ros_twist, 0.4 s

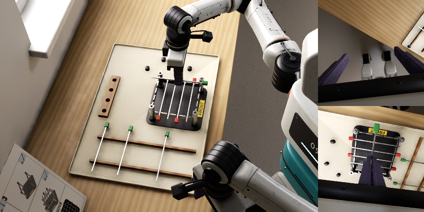R 270 -477 123, -1 0 -100, 59 80 0, 3. L 441 24 263, 0 0 -100, 0 -100 0, 128. Camera 704 362 1260, -24 -55 -80, -90 44 -4

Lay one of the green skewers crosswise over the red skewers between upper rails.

right_twist: {linear: {x: -0.004, y: -0.005, z: -0.015}, angular: {x: 0.00, y: 0.00, z: -0.04}}
right_gripper: {position: 0.000}
left_twist: {linear: {x: 0.000, y: 0.000, z: 0.000}, angular: {x: 0.00, y: 0.00, z: 0.00}}
left_gripper: {position: 0.128}
